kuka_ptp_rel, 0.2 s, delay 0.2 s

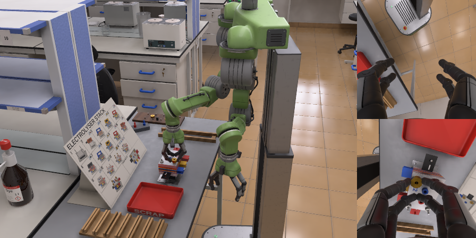R joints -52 -20 82 37 42 -127 93, 338 114 122, 1 -6 -100, 100 7 0, 18, tips 18 -17 147, 18 17 146, -18 6 142, -18 -6 142. L joints 78 -59 46 123 57 -144 -55, 113 348 131, 0 0 -100, -83 56 0, 93, tips 18 54 147, 18 -54 147, -18 -55 146, -18 55 147. Torso joints 832. Base. Camera 180 1517 1076, 8 -88 -48, -100 -7 -4

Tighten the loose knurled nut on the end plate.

R: PTP_REL {A1 0.17, A2 0.58, A3 -0.42, A4 -0.30, A5 2.06, A6 -0.36, A7 24.45}
R: GRIP(3.0)
L: PTP_REL {A1 0.06, A2 0.13, A3 -0.24, A4 0.03, A5 -0.11, A6 0.16, A7 -0.18}
L: GRIP(92.9)
